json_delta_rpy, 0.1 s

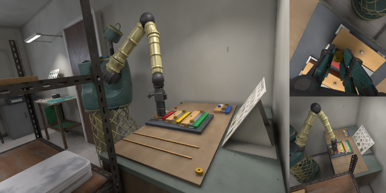R 492 -419 80, 0 1 -100, 20 98 1, 21. Camera 563 -1425 404, -17 97 -19, 98 15 -12

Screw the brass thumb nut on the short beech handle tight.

{"arm": {"position": {"x": 0.1, "y": 0.1, "z": 0.0}, "rotation": {"roll": -0.2, "pitch": 0.1, "yaw": -1.7}, "grip": 0.00}}
